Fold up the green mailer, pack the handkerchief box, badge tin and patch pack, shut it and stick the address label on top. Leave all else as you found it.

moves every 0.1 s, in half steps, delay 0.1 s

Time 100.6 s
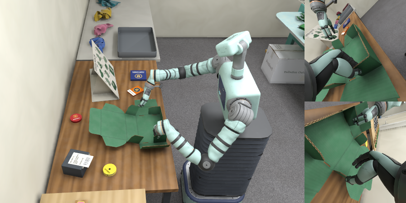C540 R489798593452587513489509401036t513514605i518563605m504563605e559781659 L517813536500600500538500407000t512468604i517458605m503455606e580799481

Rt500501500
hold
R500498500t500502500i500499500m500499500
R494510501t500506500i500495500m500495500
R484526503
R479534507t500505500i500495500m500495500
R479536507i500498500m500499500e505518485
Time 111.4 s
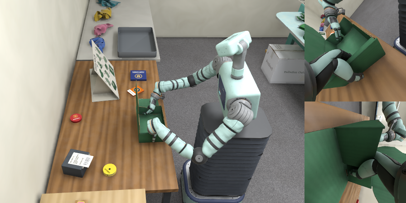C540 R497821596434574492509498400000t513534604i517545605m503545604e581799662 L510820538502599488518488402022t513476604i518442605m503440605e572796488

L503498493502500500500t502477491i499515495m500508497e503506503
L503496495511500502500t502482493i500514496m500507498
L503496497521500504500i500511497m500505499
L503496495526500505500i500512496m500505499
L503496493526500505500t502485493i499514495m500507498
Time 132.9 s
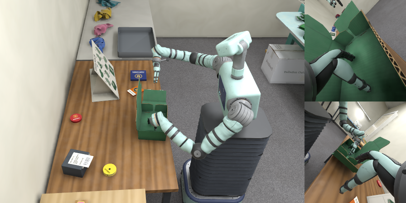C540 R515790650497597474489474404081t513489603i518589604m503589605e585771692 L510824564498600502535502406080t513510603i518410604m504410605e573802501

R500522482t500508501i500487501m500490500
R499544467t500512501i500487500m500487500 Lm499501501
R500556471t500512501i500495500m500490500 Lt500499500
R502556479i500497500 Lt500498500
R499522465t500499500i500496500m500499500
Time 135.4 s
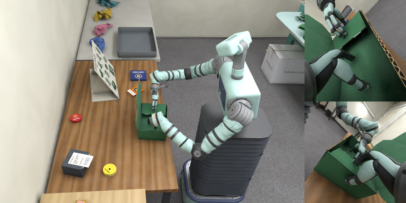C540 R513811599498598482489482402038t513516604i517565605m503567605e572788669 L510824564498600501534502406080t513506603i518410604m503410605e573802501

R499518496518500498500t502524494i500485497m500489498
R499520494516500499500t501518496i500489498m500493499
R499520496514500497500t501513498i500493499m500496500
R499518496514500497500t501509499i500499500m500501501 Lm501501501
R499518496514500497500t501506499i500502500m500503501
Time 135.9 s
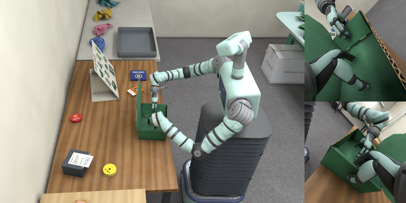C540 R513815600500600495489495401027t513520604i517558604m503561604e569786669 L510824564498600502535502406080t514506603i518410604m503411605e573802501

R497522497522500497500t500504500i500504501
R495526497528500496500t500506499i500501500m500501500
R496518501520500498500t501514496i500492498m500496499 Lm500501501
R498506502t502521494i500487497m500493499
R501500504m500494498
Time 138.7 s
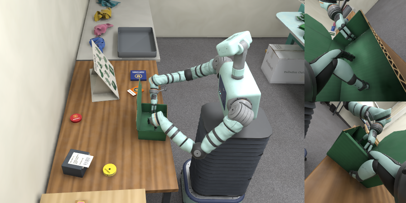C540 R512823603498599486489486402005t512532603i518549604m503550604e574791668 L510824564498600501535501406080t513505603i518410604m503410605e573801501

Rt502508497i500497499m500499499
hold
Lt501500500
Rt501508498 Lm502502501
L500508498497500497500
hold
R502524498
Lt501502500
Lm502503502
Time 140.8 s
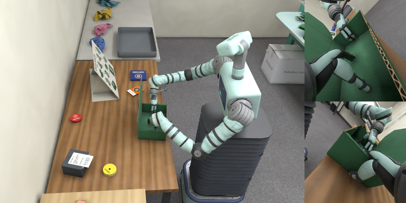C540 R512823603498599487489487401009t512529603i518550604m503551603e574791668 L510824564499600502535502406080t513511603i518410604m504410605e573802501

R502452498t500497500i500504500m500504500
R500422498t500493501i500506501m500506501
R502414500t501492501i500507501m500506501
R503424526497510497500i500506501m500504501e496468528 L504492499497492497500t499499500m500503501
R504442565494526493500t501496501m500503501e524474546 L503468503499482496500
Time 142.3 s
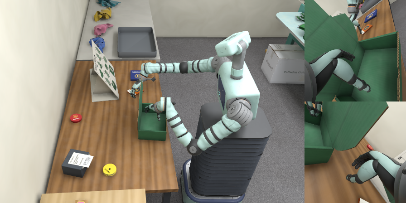C540 R479810619505598482417493444029t513518605i518559605m503560605e562778667 L510798568501600508576504436080t512510603i518410604m504411605e567797505

L504496499500498500500
R503498497
hold
hold
B500498499
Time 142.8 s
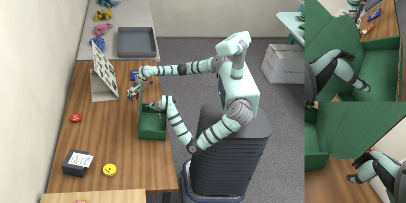C540 R478810617503598482417493444029t513518605i518559605m503560605e562779666 L510798568501600508578504437080t512510603i518410604m504411605e567797505

B500491498
B500481495
R501498506500502500500 B500471493
R502500510 B499461490
B499453488
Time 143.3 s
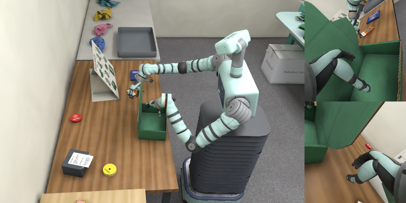C540 R478810629503599483416493446029t513518605i518559605m503560605e564779680 L510798579501600508577504436080t512510603i518410604m504411605e566797518

B499446486
B498441485
B498436484
B498434483
B498434483
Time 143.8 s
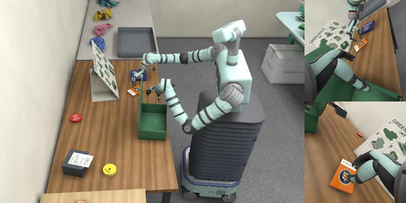C540 R484810675502598483413493451029t513518605i518559605m503560605e572779717 L512798623502600508572504431080t512510603i518410604m504411605e564797555

B498435484
B499438484
B499443485
B499449487
B499456489
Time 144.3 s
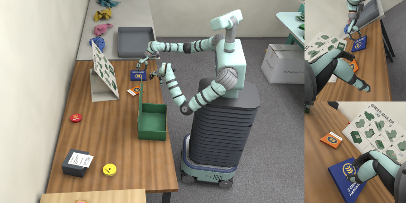C540 R490810714501598482410493456029t513518605i518559605m503560605e581779753 L516798660502600507568504427080t512510603i518410604m504411605e564797592

B499465491
B499475494
B499485496
hold
hold
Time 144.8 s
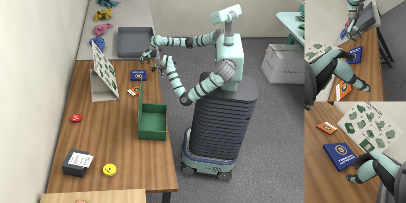C540 R495810732500598482409493459029t513518605i518559605m503560605e585779766 L519798678502600507567504425080t512510603i518410604m504411605e565797606

hold
hold
hold
hold
hold
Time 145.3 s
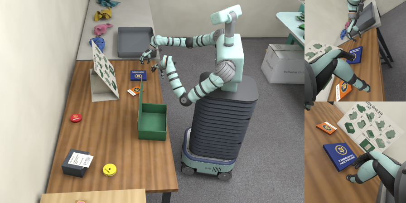C540 R495810731501598482409493459029t513518605i518559605m503560605e585779766 L518798677502600508567504425080t512510603i518410604m504411605e565797606

hold
hold
hold
hold
hold
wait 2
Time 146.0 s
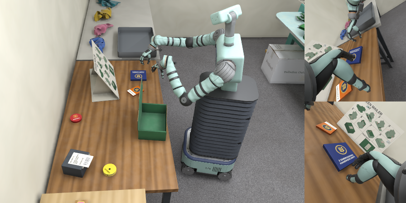C540 R495810731501598482409493459029t513518605i518559605m503560605e585779766 L519798677502600508567504425080t512510603i518410604m504411605e565797606

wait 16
R498492509500508498500t500495500i500506500m500505500 L483484496504478499500t500490501i500505501m499506500
R494490518500518498500t500489500i500511500m500511500 L462474494505458497500i500511501m499511500e479480507
R481492514500522498500t500484500i500516500m500515500 L441492500505450495500i500512501m500512500e473472506
R469496507499522496500 L426516508507450496500t500495500i500505500m500505500e481478518
R465500497497522497500i500507500 L422526517507450496500e478476523
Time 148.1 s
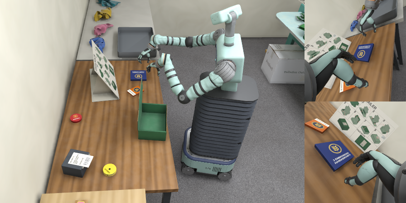C540 R489809734500598481403496475059t513504605i518575605m503575605e583777765 L504798679502599514590504457065t512499604i518422605m503422605e561793608

R465500489497522497500 L423526523507448496500t500492500i500503500m500502500e469464525
R466498487499522496500t500499500 L425524530508448498500t500499500i500502500m500502500e461450529
R470496486499524496500 L428524538508450498500e461438539
R479500488499524496500 L442538533508450498500e478452552
R489504494499520496500 L456548526508452498500e496472558
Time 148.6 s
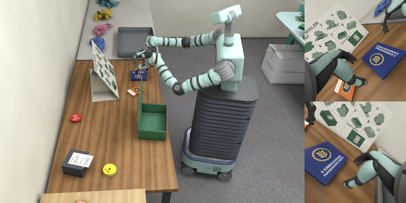C540 R481810732501598479400499494062t513502605i518576605m503576605e576774758 L486806687499598520600501500061t512497604i518424605m503424605e553780618

R497504497500512498500 L479534515504472499500
L497510505
R502496498500500500500 L504498499500498502500
hold
hold
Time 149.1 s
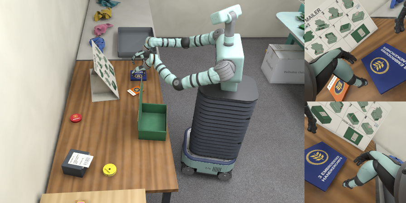C540 R480811731501598479400501499062t513502605i518576605m503576605e575774757 L483811689496598521599501513061t512498604i518424605m503424605e553779623

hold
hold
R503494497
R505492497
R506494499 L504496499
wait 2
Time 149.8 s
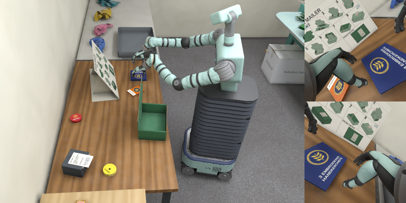C540 R481811731501598479400501499062t513502605i518576605m503576605e576774757 L483811689496598521599501513061t512498604i518424605m503424605e553779623

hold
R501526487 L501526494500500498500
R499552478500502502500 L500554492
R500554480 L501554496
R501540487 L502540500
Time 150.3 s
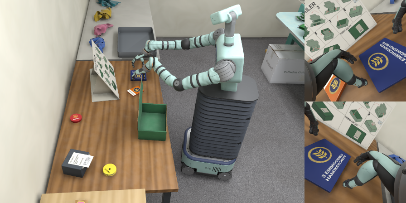C540 R480820728500598479400500500062t513502605i518576605m503576605e576778754 L482820689497598521599500513061t512498604i518424605m503424605e554781624

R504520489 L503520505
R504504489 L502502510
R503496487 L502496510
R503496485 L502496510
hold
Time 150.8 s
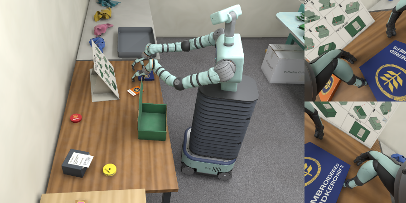C540 R480823726500598479400500500062t511502605i518576605m503576605e576779752 L482823691497598521599500513061t511498604i518424605m503424605e555780627

hold
Rt503501500 Lt503500501
Rt504501500 Lt504500501
R504496499 L505496497
R512494508502498500500t505501500 L516494488t505499500
R520494518 L527494482
R534494515500498500500 L542496487500496500500
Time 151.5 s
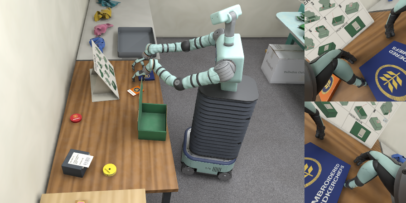C540 R482823727500598480400500499061t513503604i518576605m503576605e578780754 L484823690497598521599500513061t514498605i518424605m503424605e556783623

R548496506500496500500t499500500 L555496499500494498500t499500500
R554496503500494500500t498499500 L558496504e519528494
R549496502 L554498505500496500500e517524494
R530498496500496500500 L532498505t499500500
R512498487500498500500 L510498510
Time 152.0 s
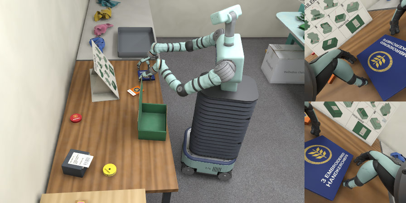C540 R493823729501598480400500496061t513502604i518576605m503576605e587785762 L498823690497598521599500517061t514498605i518424605m503424605e561791621

R503498483 L500498510
R501496485 L498498511
R502496489
hold
Rt503501500
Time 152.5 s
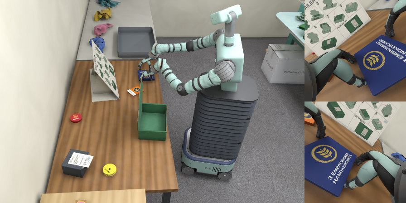C540 R494823727501598480400500495062t510502604i517576605m503576605e587785762 L498823693497598520599500517061t511497604i516423605m503424605e561790624

Lt502501500i502501500
R504492491500502500500t504501501 L503492497i503501500
R517466472500510500500t505501501 L504466479500510500500e485494468
R532438450500520500500i502500501 L505436456502522500500t503501500e467482431
R543426432500524500500t506501501 L512428440502526500500e470484418
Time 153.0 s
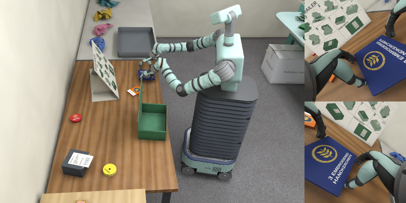C540 R498815720499598480400500506062t511502605i517577605m503576605e587785762 L498814686499598521600500507061t511497604i517423605m503424605e558789616

R547428423500524500500 L518430433500526500500e485490421
R547430424498520500500t504500500i502500500 L525430433500524500500t504501500i503501500
R546430427498516500500t503505500i501497500m500498500 L529430436500518500500i503501501
R542444430500510498500t502511500i501494500m500497500 L532446440500512498500
R536460437t502514500i500492500m500496500 L531460446t504501500
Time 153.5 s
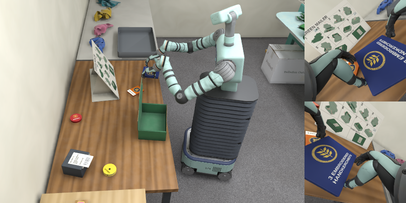C540 R509800704495598480402500521058t510504605i517575606m503575605e583785756 L504799670501598521600500492061t512497604i518423606m503424605e557788598

R522478460t503511500i501493500 L522478467
R509490484t502503500i501497500m501500500
Rt502497500i502500500m500502500
R502496498498500500500t502495500i502501500
Rt502494500i502502500m500502500
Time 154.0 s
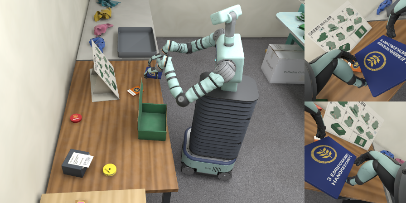C540 R512797699496598480402500521049t511511605i516572605m503574605e582785754 L506797665502598520600500492062t512498604i518424606m503424605e558788594

Rt502494500m500502500 Li502500499 B500501501
Rt502494500i502502500 Lt505500500i502499499 B498508509
Ri502502500 B494520524
Rt502496500i502502500 Lt505499501 B489533541
R504492479t502496500 B485544554
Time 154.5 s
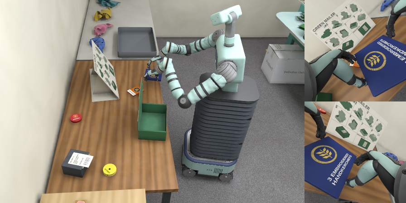C540 R510798683497598479401500515055t510507605i516574605m503576605e576785741 L507797649501598520600499499062t513498604i518424605m503424605e564788580

Ri502502500 B483551562
Li501500500 B483553565
B483550562
Li501500501 B485544554
B489534542
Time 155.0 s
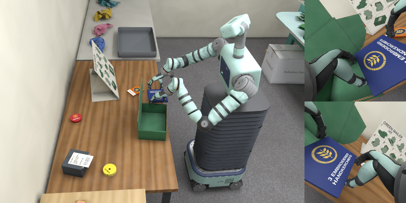C540 R517797618502598480401500490056t510506605i516575605m503576605e566785696 L523797584495598521597500523061t513498605i518424605m503424605e591788536

Rt503497500 B494521526
Lt502499500i500502500m500501500
Lt501493500i500506500m500503500
Lt501488500i500509500m500505500
hold
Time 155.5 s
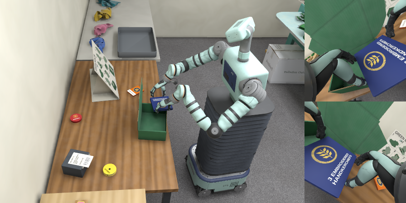C540 R518798613503598480401500487057t510505604i516575605m503576605e566785688 L524797579495598520597499526054t512494605i517427606m503426605e597788529

Lt501493500i501504500m500501500
Rm500501500 Lt501500500i501500500m500499500
Lt501504500i501499500m500497500
Lt501505500i501498500
Lt501506500m500498500
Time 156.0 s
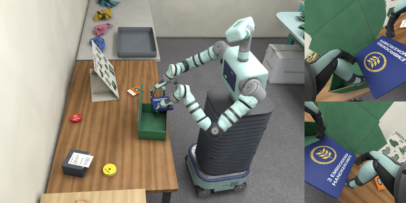C540 R518797612503598480401500487058t510505604i516574605m503576605e566785687 L525797578495598520596500526051t511491605i516427606m503426605e597788529

Li502498500
R501496487500502500500 L499496494500504500500t502505500i502498500m500499500
R498496462500510500500 L482496465500514502500
R493498436500520500500 L466498438502522502500
R489502421500528502500 L455502422502528500500m500499500
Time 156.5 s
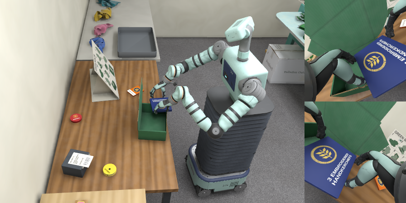C540 R517798603501598480400500498058t510505604i516574605m503576605e564785679 L519797569497598521599499515056t511494605i516425605m503425605e598786524

R482504418500528502500 L448506421500530500500t502503500i502499500
R470506427498520502500 L445506432500522502500
R466506444498510502500 L450504449500512502500
R479500470498504500500 L473500477
L493496497
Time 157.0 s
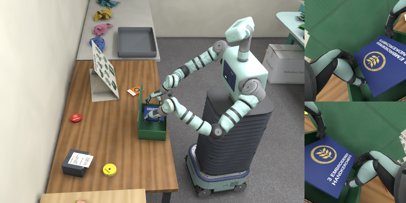C540 R510800589498598480401500511058t510505604i516574605m503576605e562780661 L508800555501598521600499502058t511495605i516425605m503424605e597780520

hold
hold
R500538498 L499536504
R496576499 L497576503
R496584499e508516509 L497584505
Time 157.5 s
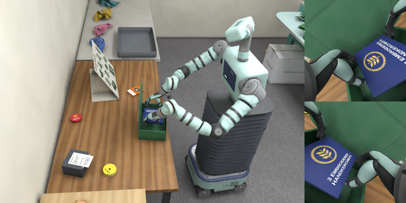C540 R509810589498598480401500511058t510505604i516575605m503576605e563782662 L507810554500598521600499502058t511496605i516425605m503424605e598783521

R498574500 L497574505
R500556502 L501558506i501499500
R502538502 L503538503500500502500
R504520507t502496500i501503500m500502500 L503518497t502503500i501497500m500498500
R503504512t502493500i501506500m500504500 L502504491t502506500i501495500m500495500
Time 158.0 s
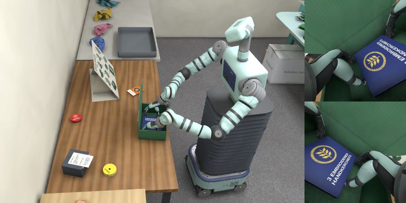C540 R509822589497598480401500511060t511504605i517575605m503577605e565786664 L507822554500598521600500502060t512496605i517424605m503424605e601788523

R502498510t501492500i501507500m500506500 L500498492t501508500i501493500m500494500
R501498506i500506500m500505500 Lm500495500
Ri500503500
hold
R502488502 L502492502
